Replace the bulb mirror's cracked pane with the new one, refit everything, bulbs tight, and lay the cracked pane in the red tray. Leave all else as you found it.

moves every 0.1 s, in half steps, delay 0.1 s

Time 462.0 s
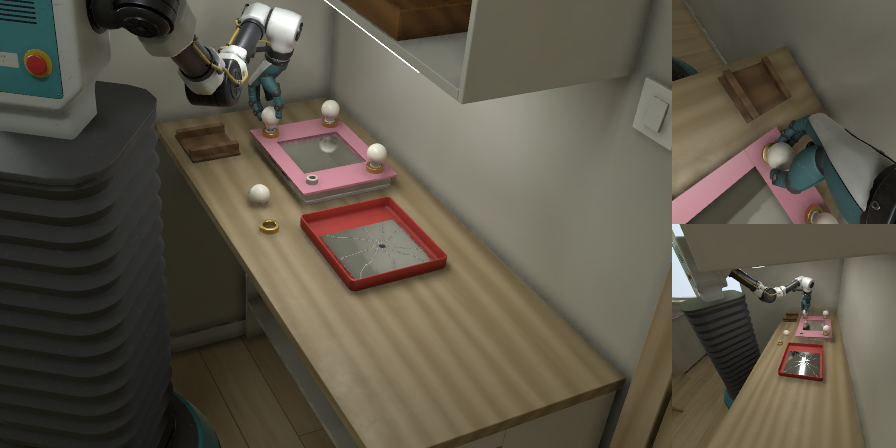C533 R474731722525593472437537568036t515523624i524574626m506575625r490541564l479539558e448679649

R502496500502618498500t503523494i498485497m500485496r500500497l501501497
R504496500502622500500i498485497r500500497
R504496498500622500500r500500497l500500498
R504496496500622498500m499485495r500500497l500500498
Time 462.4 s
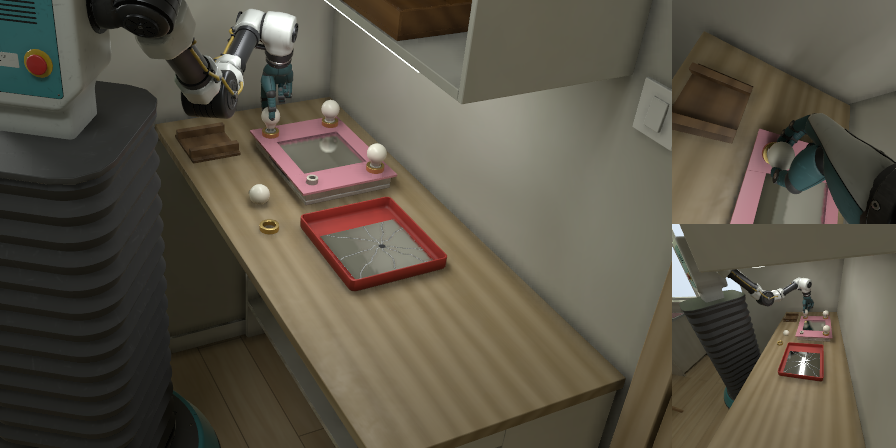C533 R474731722497593462504538593035t515524624i524573626m507574626r490541561l479540555e446684644

R504496496500622498500l500500498
R503496494500622498500r500501497l500501498
R503496494500622498500
R501496492500622498500
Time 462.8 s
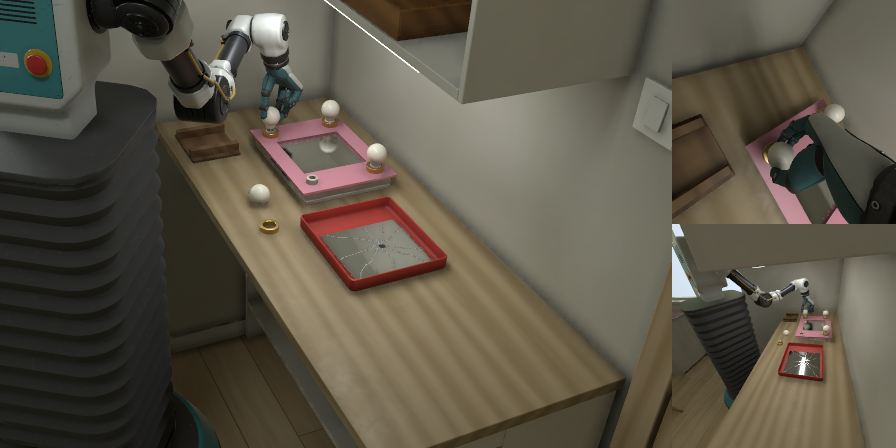C533 R474731722471593476570538560035t516523624i524573626m506573625r490541558l479541552e442685644

R501496492500622500500r499501498l500501499
R499496492500622500500
R497496492500622500500
R495496491500622498500
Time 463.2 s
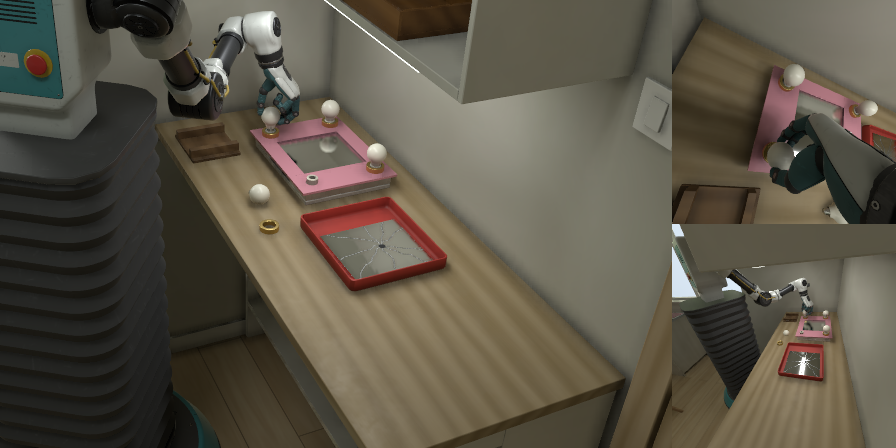C533 R474731722462592504592538491035t516523624i524573626m506573625r490542556l478541551e440683646

R495496491498622500500
R495496493498622500500
R493496493500624500500t501523493r500501500l500500499
R492496495500608498500t500516496i499491498m500491497
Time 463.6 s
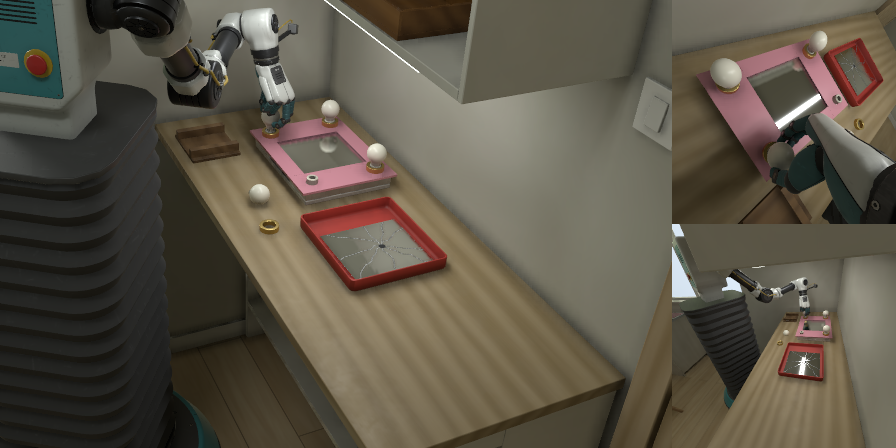C533 R474731722477592530557538427035t516523624i524573626m506573625r490542556l478542551e439679651

R494496495500568500500t500504500i500498500m500498500r500500499l500500501
R496496498498526500500t500499500i500502500m500502500r500499500l500500501
Rt501497500i500504500m500504500
Rt501493500i500507500m500507500r500499501
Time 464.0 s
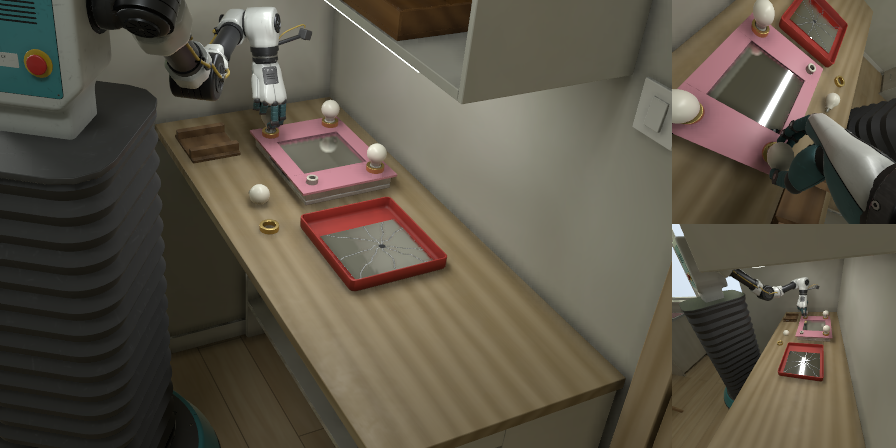C533 R473731722487593535533537413039t516521624i524575626m506575626r490542556l478542552e440677654

Rt500490500i499509500m500508500r500500503l501498503
Ri499505500m500504500r500499503l501499503
Rt499496500r500499507l501498505
R500496498500486500500i500499500
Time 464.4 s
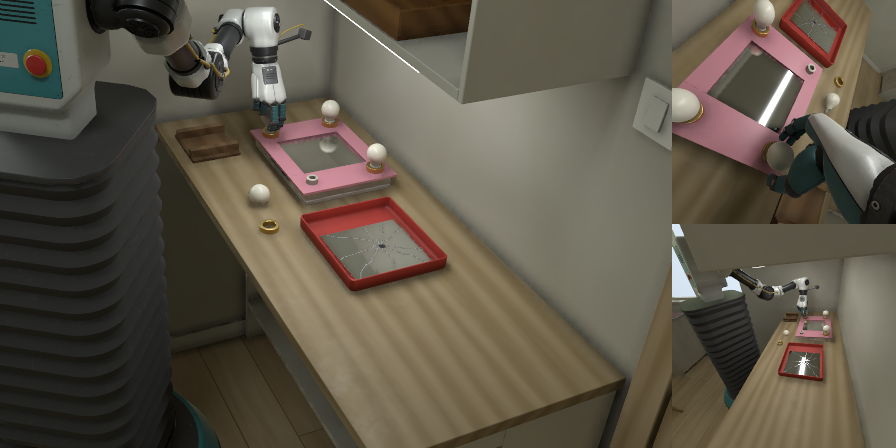C533 R473731722487593535533537413055t515512624i524582626m506582626r490541560l478540555e440677654

R502494500502444500500l500500503
R504496502502402500500r500500502l500500502
R502496504500380500500r500500502
R502496504500374500500r500500502l501500501
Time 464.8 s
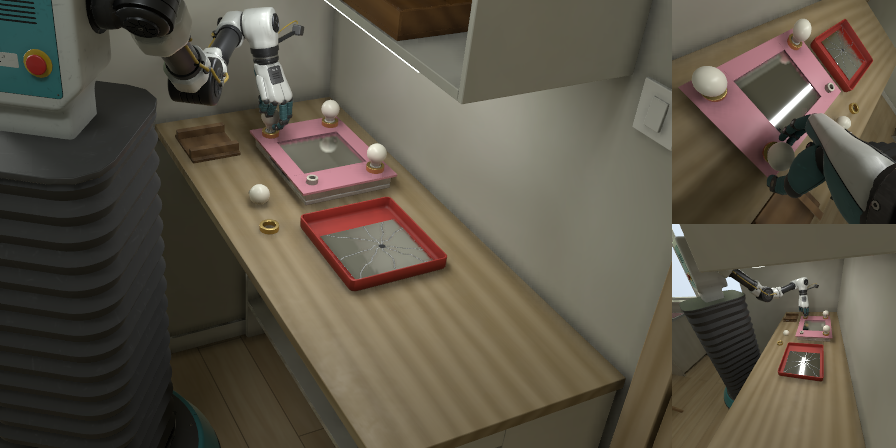C533 R474731722470592524572538442055t515512624i524582626m506581626r490540565l478539558e439680650

R500496504500374500500l501500501
R500496504500370498500
R498498504500370498500
R496496504502368500500
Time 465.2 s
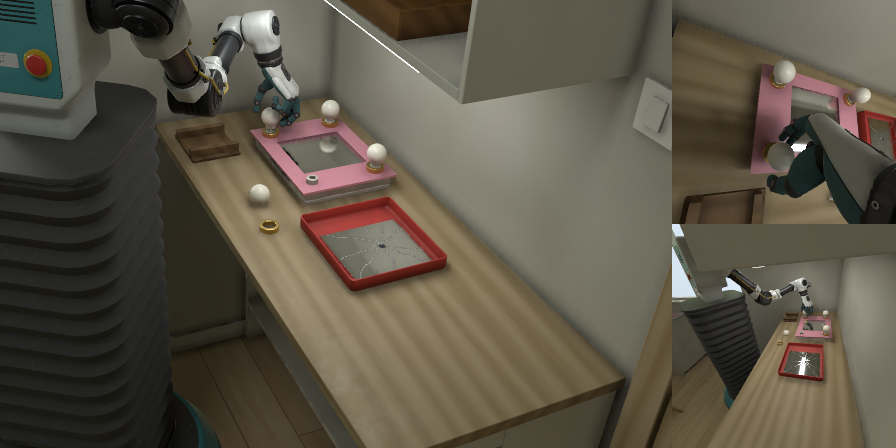C533 R474731722463593493591538517055t515512624i524582626m506581626r490540566l479539559e440684646

R494496503500370500500
R494496503500370500500
R494498501500370500500
R492496501502370500500
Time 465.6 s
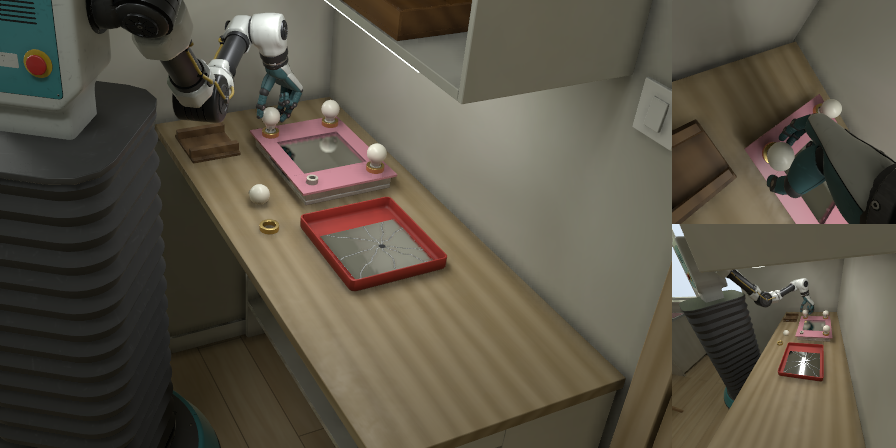C533 R474731722481592467546538580055t515512624i524582626m506581626r490540566l479539559e444684644

R492496499502368500500
R492496497502368500500
R492496497500368500500
R492496495500370500500
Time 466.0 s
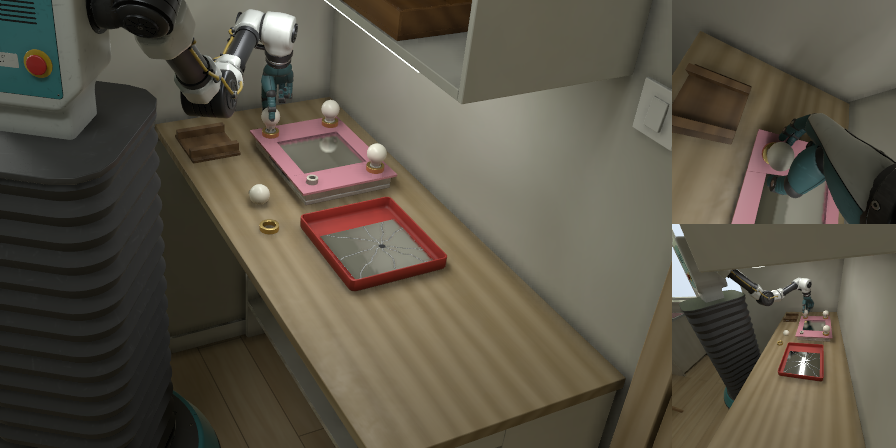C533 R474731722513593465468538587055t515512624i524582626m506581626r490540566l479539559e448682646

R492494495500370500500
R495496491502370500500
R495496493502368500500
R497496492500366500500
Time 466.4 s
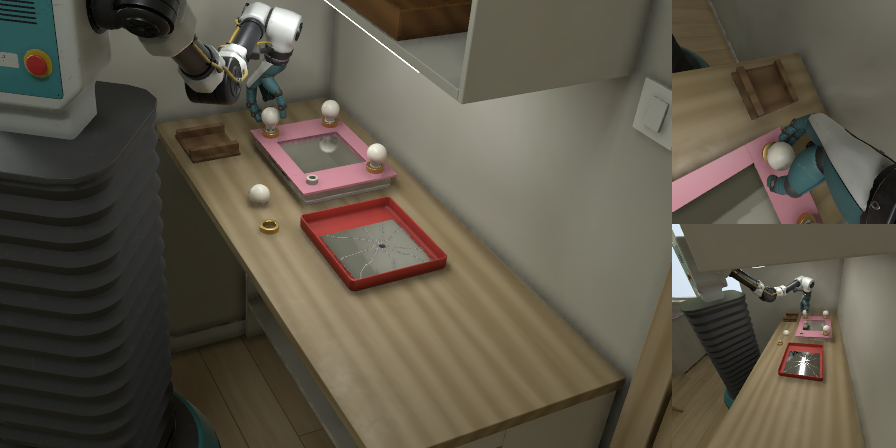C533 R474731722535593488413537532055t515512624i524582626m506581626r490540566l479539559e448677651

R497496492500368500500
R499496492500368500500
R501496494500370500500
R501496494500376500500t500506500i500494500m500494500
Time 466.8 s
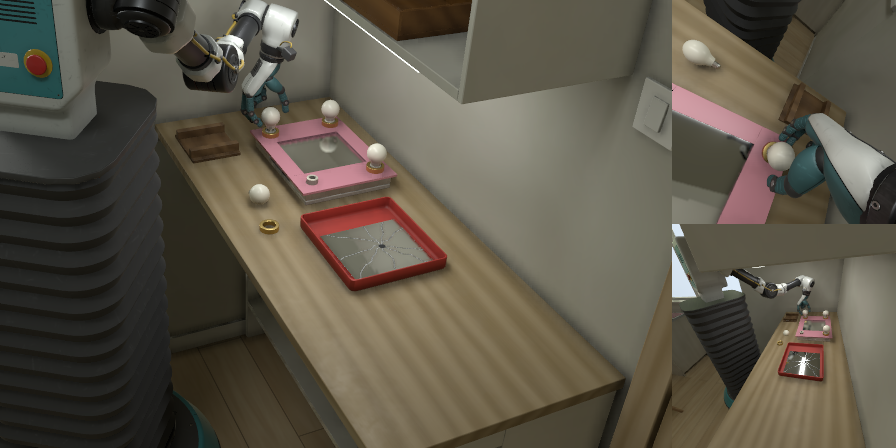C533 R474731722532593519420538453055t515512624i524582626m506581626r490540566l479539559e446673656

R500496496500418500500t500512500i500488500m500488500
Rt500512500i500488500m500488500
Rt500509500i500497500m500494500
R500496500500510498500t500503499i499497499m500498498
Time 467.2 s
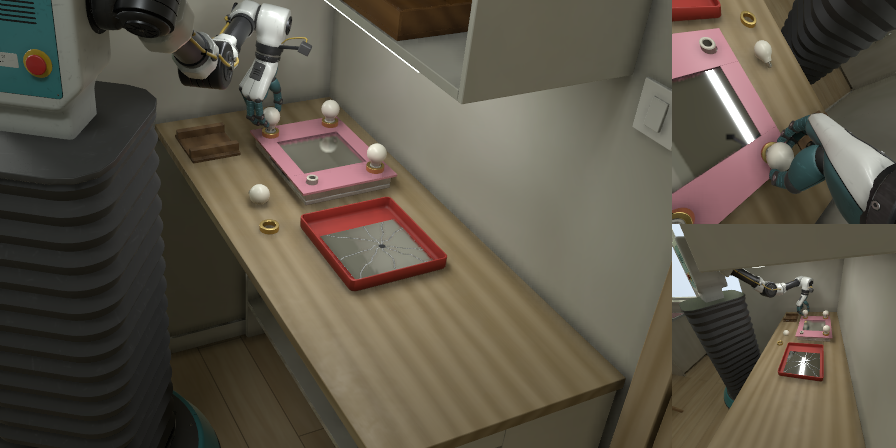C533 R473731722523593529442537428037t515521625i524573626m506573626r490540566l479539559e444672657

R500496502500552498500t501513497i499492498m500494497r500500497l500500498
R498496504500596500500t502521493i498486496m500488495
R498496504500624500500t503522494r500500497l501500497
R498496504500630500500t503523493i498484496m500485495r500500497
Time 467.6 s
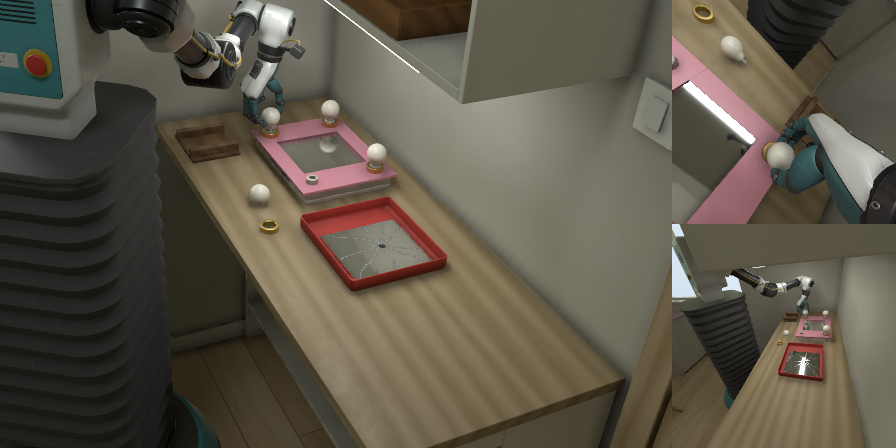C533 R474731722535593514414537465035t514523624i524573625m506573625r490540563l479539557e446673656

R498494504502632500500t503523494m500485496r500500497l501501498
R500494504502632500500r500500497l500500498
R502494504502634500500i498485497r500500497l500500498
R504496504500634500500
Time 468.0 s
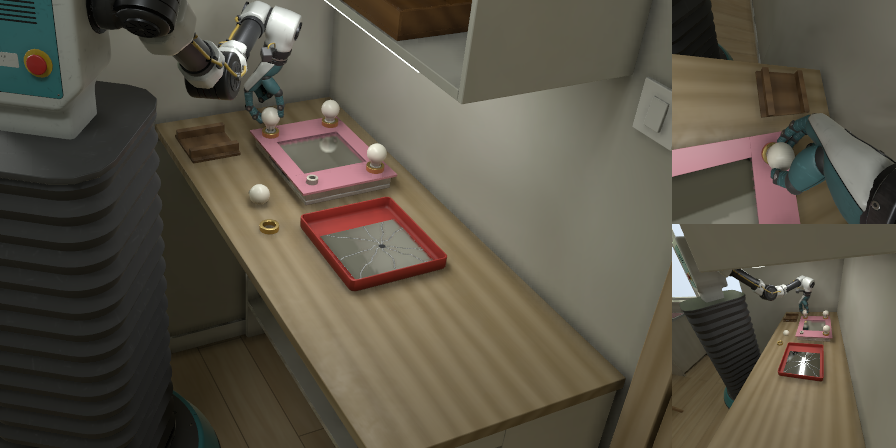C533 R473731722533593483418537543035t514523624i524573625m506572625r490540560l479540554e448677651

R504496502500634500500t504524494r500501497l500501498
R504496500500634498500
R504496498500634498500
R504496496500634498500r500501499l500501498
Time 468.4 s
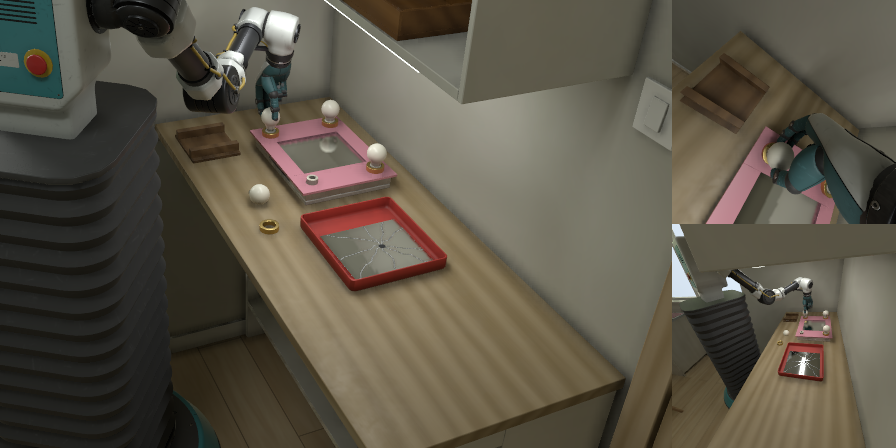C533 R474731722508593463481538591035t514523624i524573626m506572625r490541557l479540552e447682646

R504496496502632500500
R505496494502632498500
R503496494500634498500r499501499
R501496492500632500500
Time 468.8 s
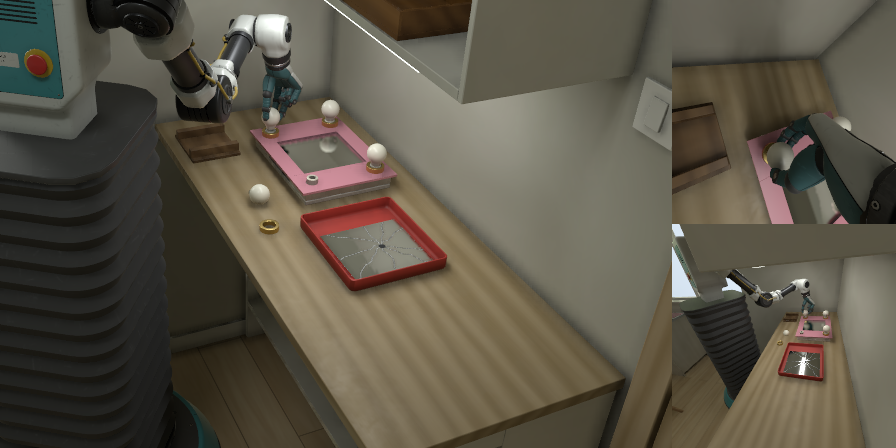C533 R474732722476593471558538573035t515523624i524573626m506572626r490542557l478541551e443685643

R501496492500632500500
R499496492500632500500
R497496492498632498500
R495496491500630498500
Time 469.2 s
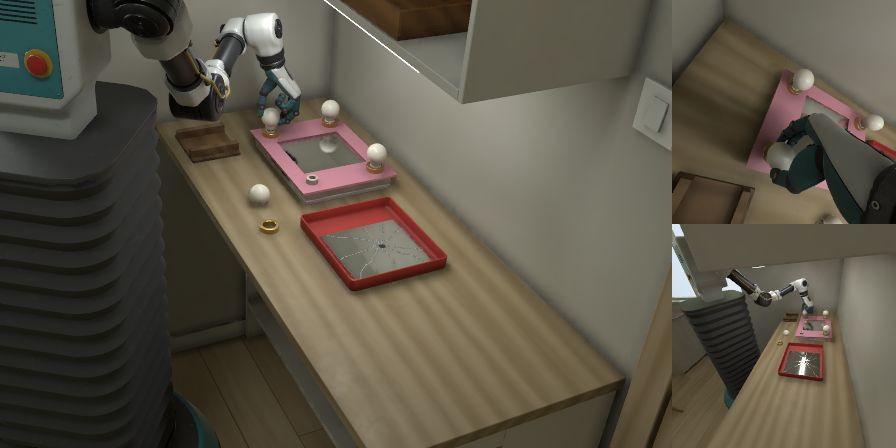C533 R474732722462592499592538503035t515523624i524572626m506572625r490542556l478541551e440684646

R495496493500628498500
R495496493500628500500
R492496495500628500500
R492496495500622500500t503521494i498487497m500488496r500501500
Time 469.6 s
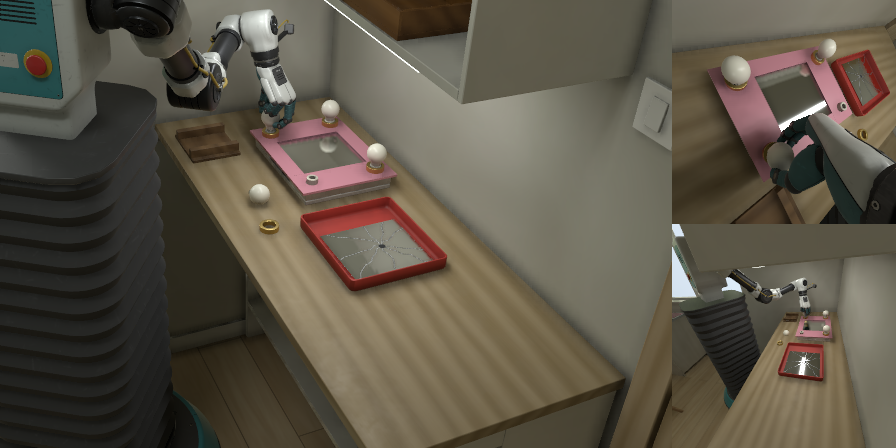C533 R474732722474593528563538432035t515523624i524572626m506572626r490542556l478541551e439680651

R494494497500586500500t502509498i499495499m500495499
R496494500t500499500i500501500m500501500r500499500
Rt500497500i500503500m500503500r500499500
Rt500495500i500504500m500504500
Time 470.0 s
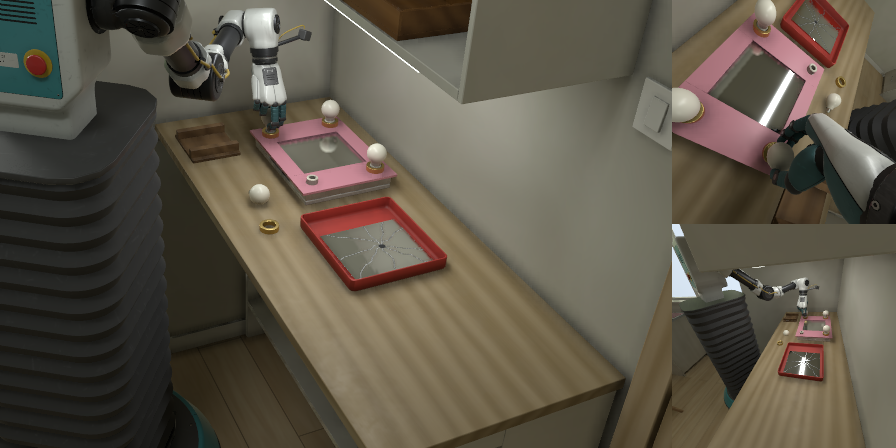C533 R474732722487593535534538414039t514521624i524575626m506574626r490542556l478541551e440677653

Rt501490500i500509500m500509500r500500503l500500502
Rt500492500i499509499m500509499r500499504l500499503
Ri499504499m500505499r500497505l501498506
R498498498500498500500t500499500m500500499r500499506l500499504
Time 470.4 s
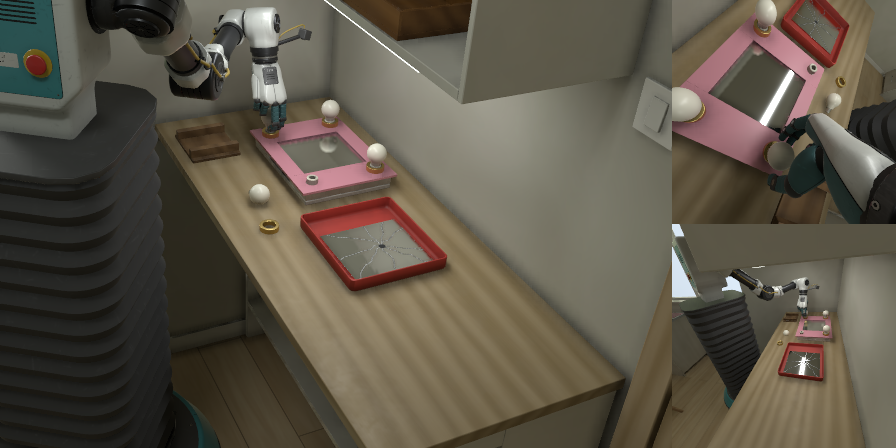C533 R474732722486592535534538414056t515512624i524583625m506583625r490541560l478540554e440677653

R500498498500462500500i500498500m500498500
R502498500500418500500r500501503l500500502
R502496500500386500500r500500502
R500496502500378500500
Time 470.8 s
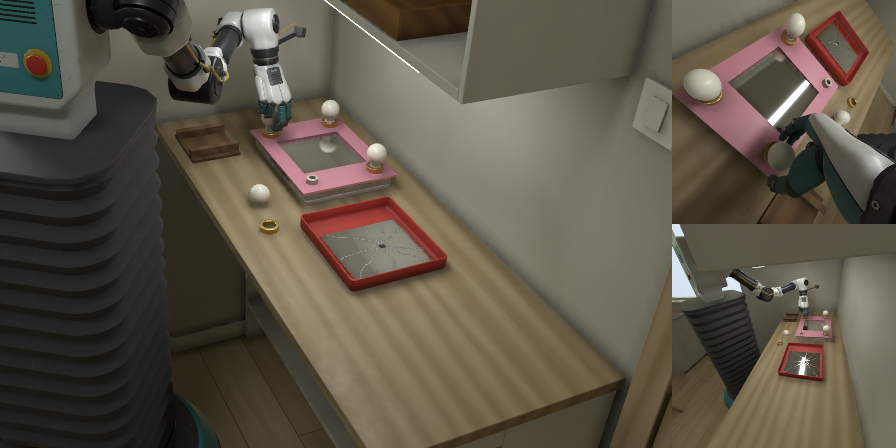C533 R474732722472592526567538437054t515512624i524582625m506582625r490540565l478540558e439680651

R500496502500374500500r500500501l501500502
R500498504500372500500
R500498504500370500500
R497496506500368500500
